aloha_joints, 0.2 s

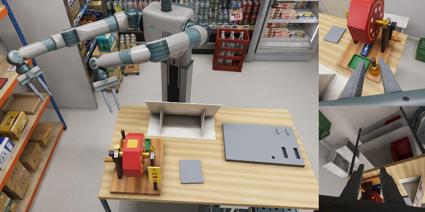R joints 85 38 -66 32 -75 97 99, 777 -410 263, 6 57 -82, -98 19 5, 38. L joints 107 -5 -113 81 -99 101 136, 684 12 274, 39 56 -73, 82 -57 0, 33. Torso joints 806. Base. Camera 1342 671 1216, -60 -35 -72, -48 88 -3
[1.864, -0.079, -1.978, 1.409, -1.725, 1.755, 2.372, 0.26, 1.490, 0.659, -1.156, 0.559, -1.301, 1.693, 1.720, 0.29, 0.806, 0.000, 0.000, 0.000]

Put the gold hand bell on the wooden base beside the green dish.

[1.877, -0.084, -1.968, 1.402, -1.713, 1.768, 2.363, 0.26, 1.490, 0.659, -1.156, 0.557, -1.301, 1.693, 1.719, 0.29, 0.806, 0.000, 0.000, -0.001]
